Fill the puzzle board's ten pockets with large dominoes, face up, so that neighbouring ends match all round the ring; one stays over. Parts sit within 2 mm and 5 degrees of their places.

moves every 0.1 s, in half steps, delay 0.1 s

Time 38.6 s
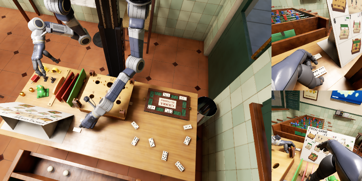C561 R381682387538586467469478407096t515488623i521606624m504606625r487607622l472604602e412695466 L422743328451584524544500590026t515482624i515424625m507456574r490459566l479460559e504688401

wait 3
L501502504500484500500
L501506508500470500500
L500510510500478500500
L501512504
hold
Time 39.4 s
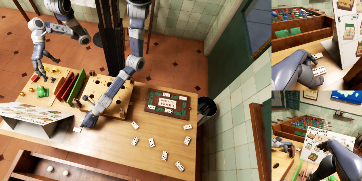C561 R381682387538586467469478407096t515488623i521606624m504606625r487607622l472604602e412695466 L422744328448584517530500595026t515482624i515424625m507456574r490459566l479460559e504690406

L500502500
hold
hold
L502502502t500496500i500504500
L502506502
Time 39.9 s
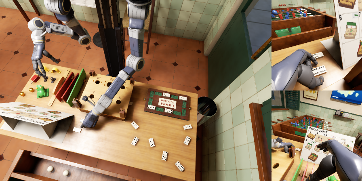C561 R381682387538586467469478407096t515488623i521606624m504606625r487607622l472604602e412695466 L422745328448584517530499595026t515482624i515424625m507456574r490459566l479460559e504690406

Lt500496500i500504500
Lt500496500i500504500
L500500502t500496500i500504500
Lt500496500i500504500
L502498502t500496500i500504500
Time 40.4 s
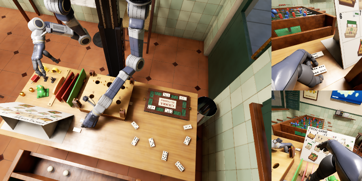C561 R381682387538586467469478407096t515488623i521606624m504606625r487607622l472604602e412695466 L422746328448584517530499595017t515476624i515431625m507456574r490459566l479460559e503690406

Lt500496500i500504500
Lt500496500i500504500
Lt500496500i500505500
L500496502t500497499i500503499
L500482502t500491497i501509497m500500498r500500498l500500499
